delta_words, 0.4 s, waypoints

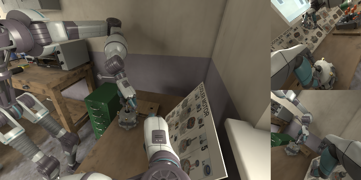R 46 365 295, 7 82 56, 10 -57 82, 19, tips 24 31 133, 25 86 135, 8 54 93. L -57 432 535, 2 100 -1, -66 2 75, 20, tips 24 -30 134, 25 -86 135, 9 -55 92. Base. Camera 535, -2 51 86, 100 4 0

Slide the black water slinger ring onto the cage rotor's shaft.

R right 0t500499500i500500500m500501500 L left 19 up 55 away 49 tipaway 1 open 21t497515516i497485515m500500500 B500500500
